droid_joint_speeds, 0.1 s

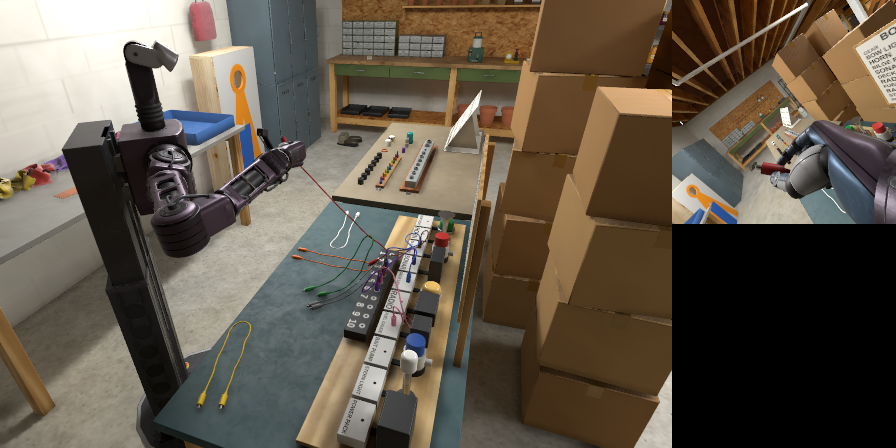R joints 73 92 -65 137 139 -15 42, 381 -129 471, -5 99 -13, 100 5 0, 2, tips 12 30 104, 13 50 104, 6 38 53, -9 35 47, -18 35 43. Torso joints 742. Base. Camera 136 -1191 838, 29 82 -50, 94 -35 -2

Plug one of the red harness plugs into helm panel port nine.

[0.16, -0.05, 0.42, 0.06, -1.15, -0.19, 1.61, 1.00, 0.000, 0.000, 0.000, 0.000, 0.000, 0.000, 0.000, 0.000, 0.000, 0.000, 0.000, 0.000, 0.000, 0.000, 0.000, 0.000, 0.000, 0.000, 0.00]
